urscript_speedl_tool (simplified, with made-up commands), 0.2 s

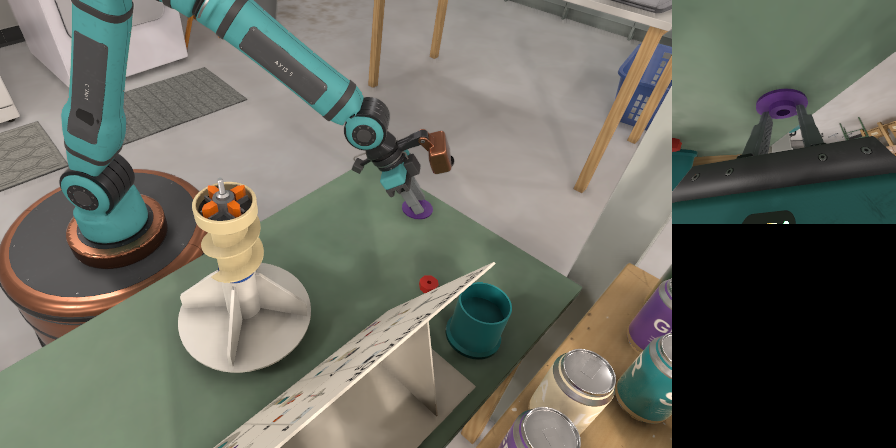R 196 703 803, 56 82 -12, 20 0 98, 35. Base. Camera 724, 1 69 72, 100 -2 0

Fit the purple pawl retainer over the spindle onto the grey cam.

speedl(in_tool([-0.057, -0.025, -0.112, 0.01, -0.01, 0.02]), a=5)
rq_move(180)
set_base([0.000, 0.000, 0.00])
